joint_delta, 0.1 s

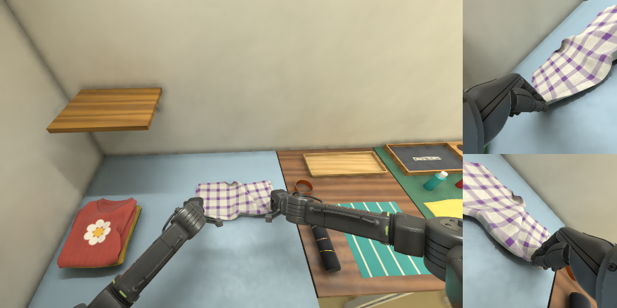R joints 57 36 -98 90 16 -45 77, 529 -112 32, 5 1 -100, 97 24 5, 0, tips 11 34 106, 19 39 104, 5 42 107, -11 38 102, -24 40 92. L joints 5 19 -31 102 -11 -68 50, 476 148 32, 5 1 -100, -98 -20 -5, 0, tips 13 -34 106, 15 -45 106, 5 -38 53, -9 -36 47, -18 -35 43. Torso joints 834. Base. Camera 134 7 706, 69 6 -72, 9 -100 0

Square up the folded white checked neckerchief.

R506523511542460481529500t503521492i498493497m500492496r500500500l500500500 L489511506547474489507500t501478492i502520492m500500500r500500500l501501501 B500500500
